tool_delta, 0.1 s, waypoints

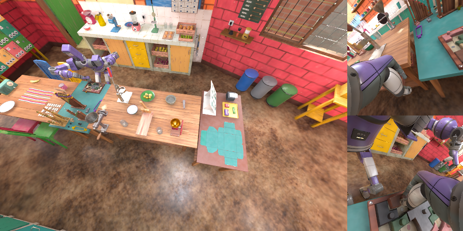R -1446 1472 1444, 0 100 0, 84 0 54, 2, tips 15 35 125, 16 59 125, 7 45 63, -10 43 55. L -1052 1428 1458, 0 100 0, -19 0 98, 14, tips 15 -26 125, 15 -67 125, 6 -43 75, -10 -40 66. Base. Camera 2298, -1 89 46, 100 1 0

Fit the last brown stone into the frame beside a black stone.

R502500504494488503498t502512496i502487496m500500500r500500500 L500500500500500501501t500500499i500500500m500500500r500500500 B500500500
